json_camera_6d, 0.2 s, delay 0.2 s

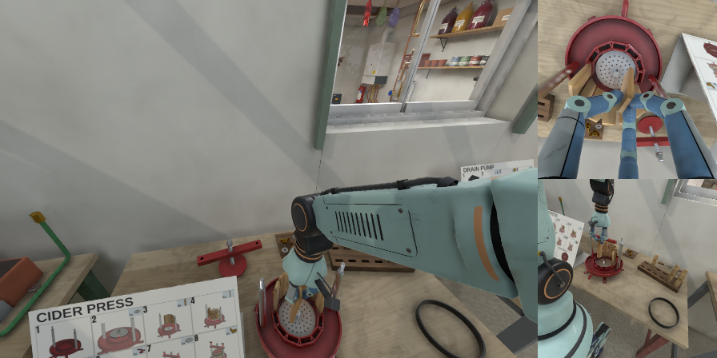R 72 281 462, -6 87 49, -99 -12 8, 5, tips 0 -14 146, 6 7 143, -6 7 143. Base. Camera 693, 0 -86 -50
{"arm": {"position": [0.072, 0.281, 0.462], "rotation": [-0.128, 0.479, -0.868, -0.990, -0.116, 0.082], "gripper": 0.005, "thumb": [0.000, -0.014, 0.146], "index": [0.006, 0.007, 0.143], "middle": [-0.006, 0.007, 0.143]}, "base": [0.000, 0.000, 0.000]}

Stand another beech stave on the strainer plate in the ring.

{"arm": {"position": [0.032, 0.292, 0.479], "rotation": [0.199, 0.494, -0.846, -0.977, 0.031, -0.211], "gripper": 0.000, "thumb": [0.000, 0.002, 0.137], "index": [-0.006, -0.004, 0.134], "middle": [0.006, -0.004, 0.134]}, "base": [0.000, 0.000, 0.000]}
